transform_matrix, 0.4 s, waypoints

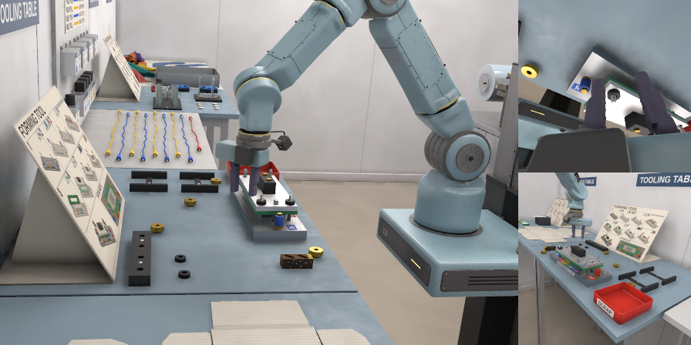R 543 96 108, 0 0 -100, 76 -65 0, 32. Base. Camera 748 1255 480, -18 -94 -27, -98 17 7
matrix: 0.654 0.756 0.003 0.543 0.756 -0.654 0.002 0.096 0.003 0.001 -1.000 0.108; gripper: 0.032
base: 0.000 0.000 0.000

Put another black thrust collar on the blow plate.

matrix: 0.655 0.756 0.002 0.660 0.756 -0.655 0.003 0.192 0.003 0.000 -1.000 0.076
